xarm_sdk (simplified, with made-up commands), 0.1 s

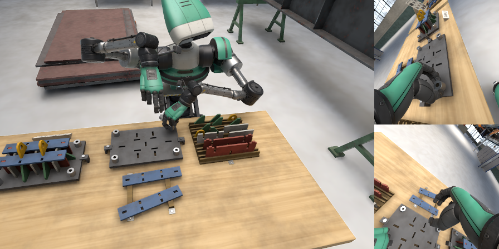R 541 -189 285, 0 -1 -100, 100 2 0, 41, tips 14 19 125, 24 75 125, 6 75 125, -10 40 66, -21 39 59. L 405 -119 48, 0 -2 -100, -35 94 -2, 21, tips 15 -28 124, 24 -64 125, 7 -64 125, -10 -42 56, -22 -42 51. Base. Camera 1193 -227 794, -71 17 -68, 19 98 4
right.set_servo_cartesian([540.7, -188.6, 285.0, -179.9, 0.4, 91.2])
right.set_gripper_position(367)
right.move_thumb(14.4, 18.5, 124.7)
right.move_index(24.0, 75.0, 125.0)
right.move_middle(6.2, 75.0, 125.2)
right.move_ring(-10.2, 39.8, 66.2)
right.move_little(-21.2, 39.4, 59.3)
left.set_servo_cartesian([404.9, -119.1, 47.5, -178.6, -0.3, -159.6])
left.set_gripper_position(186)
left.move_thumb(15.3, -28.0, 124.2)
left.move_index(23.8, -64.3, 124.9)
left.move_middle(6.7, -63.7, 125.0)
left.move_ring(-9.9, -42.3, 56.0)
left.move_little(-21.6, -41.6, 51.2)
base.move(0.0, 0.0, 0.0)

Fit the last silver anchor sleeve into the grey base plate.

right.set_servo_cartesian([540.5, -188.4, 285.1, -180.0, 0.4, 91.2])
right.set_gripper_position(371)
right.move_thumb(14.5, 18.5, 124.7)
right.move_index(24.0, 75.0, 125.4)
right.move_middle(6.1, 75.5, 125.6)
right.move_ring(-10.2, 39.7, 66.2)
right.move_little(-20.8, 39.5, 59.4)
left.set_servo_cartesian([405.3, -119.2, 42.2, -178.6, -0.3, -159.6])
left.set_gripper_position(53)
left.move_thumb(16.1, -39.9, 121.2)
left.move_index(22.7, -58.6, 123.2)
left.move_middle(6.5, -57.5, 122.6)
left.move_ring(-10.0, -42.5, 55.7)
left.move_little(-21.2, -41.7, 51.2)
